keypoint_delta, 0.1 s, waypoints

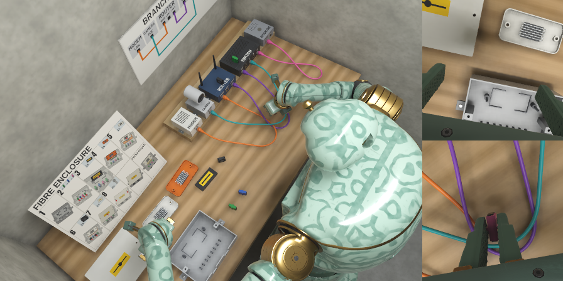R 103 1234 735, -19 94 29, 85 0 53, 13. L -300 1145 230, -22 96 16, 58 0 81, 110. Base. Camera 1303, -10 89 44, 99 11 0

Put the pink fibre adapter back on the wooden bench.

R502537497504500500496500496 L500500501 B500500500
